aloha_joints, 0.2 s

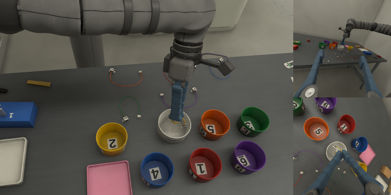R joints 94 27 -102 90 -144 107 10, 633 -182 99, 29 -31 -91, 28 -88 39, 0. L joints -20 37 25 127 -84 70 -73, 408 245 184, 49 -87 -7, -86 -50 10, 124. Camera 758 -487 628, -33 45 -83, 73 68 7
[-0.342, 0.643, 0.433, 2.220, -1.465, 1.226, -1.280, 1.00, 1.641, 0.470, -1.785, 1.563, -2.508, 1.868, 0.182, 0.00]

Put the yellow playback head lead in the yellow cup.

[-0.342, 0.643, 0.432, 2.220, -1.466, 1.225, -1.279, 1.00, 1.713, 0.552, -1.767, 1.657, -2.469, 1.907, 0.156, 0.00]
